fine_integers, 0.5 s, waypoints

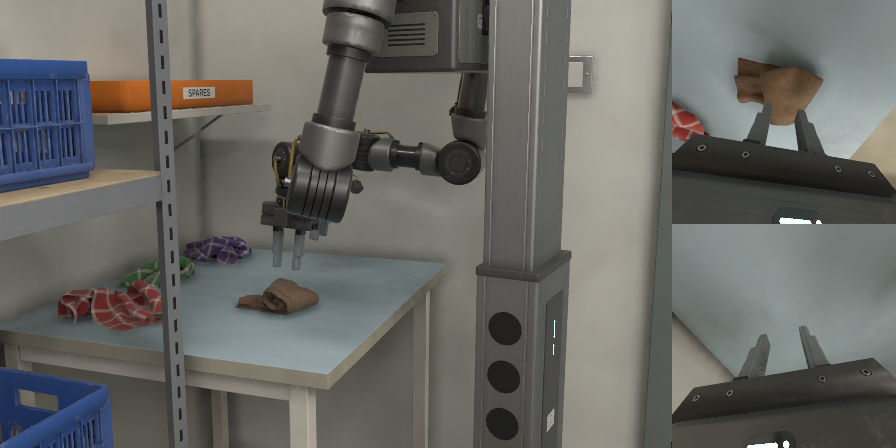R 424 -128 882, 17 3 -98, -16 99 0, 42. L 332 136 874, 5 11 -99, -99 -12 -6, 32. Base. Camera -557 1397 1236, 51 -84 -18, -85 -52 -1
42382,-12762,88157,-2339,29564,199,4242,33226,13619,87350,-22641,20049,624,3246,0,0,0

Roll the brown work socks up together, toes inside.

42411,-12750,88141,-2339,29566,193,4242,28057,12857,86418,-20415,19639,-2796,3246,-1,1,-1
